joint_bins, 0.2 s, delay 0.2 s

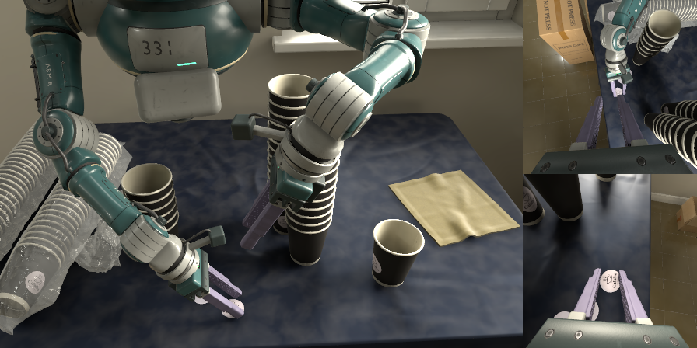R joints 46 1 -75 47 -98 49 -64, 337 90 756, -4 57 -82, 100 8 0, 32. L joints 88 42 -87 81 -68 79 -58, 386 122 993, -8 -44 -89, -100 9 4, 28. Torso joints 576. Camera 809 120 1433, -78 3 -63, 5 100 -1

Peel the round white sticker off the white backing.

128 128 129 126 129 128 125 157 128 128 128 128 128 128 128 88 128
